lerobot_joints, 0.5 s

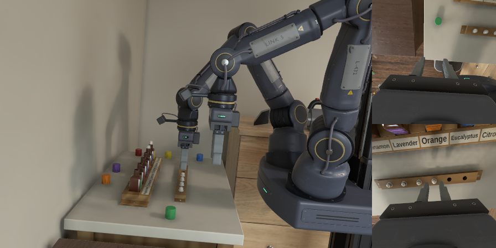R joints -31 45 -7 99 -18 46 40, 440 -24 54, 0 0 -100, -1 -100 0, 26. L joints -21 5 -25 114 -20 61 5, 362 279 172, 0 0 -100, -1 -100 0, 46. Torso joints 495. Base. Camera 434 1077 383, 1 -99 -17, -100 -2 8
{"right_j1.pos": -31.1, "right_j2.pos": 44.8, "right_j3.pos": -7.0, "right_j4.pos": 99.5, "right_j5.pos": -18.4, "right_j6.pos": 46.3, "right_j7.pos": 40.0, "right_grip.pos": 23, "left_j1.pos": -21.2, "left_j2.pos": 5.1, "left_j3.pos": -25.4, "left_j4.pos": 114.1, "left_j5.pos": -20.3, "left_j6.pos": 61.5, "left_j7.pos": 5.2, "left_grip.pos": 42, "t1.pos": 494.8, "forward.pos": 0.0, "left.pos": 0.0, "turn_left.pos": 0.0}

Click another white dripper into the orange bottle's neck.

{"right_j1.pos": -30.8, "right_j2.pos": 45.5, "right_j3.pos": -7.1, "right_j4.pos": 99.7, "right_j5.pos": -18.5, "right_j6.pos": 45.2, "right_j7.pos": 40.0, "right_grip.pos": 23, "left_j1.pos": -21.2, "left_j2.pos": 5.1, "left_j3.pos": -25.4, "left_j4.pos": 114.1, "left_j5.pos": -20.3, "left_j6.pos": 61.4, "left_j7.pos": 5.2, "left_grip.pos": 42, "t1.pos": 494.8, "forward.pos": 0.0, "left.pos": -0.1, "turn_left.pos": 0.0}
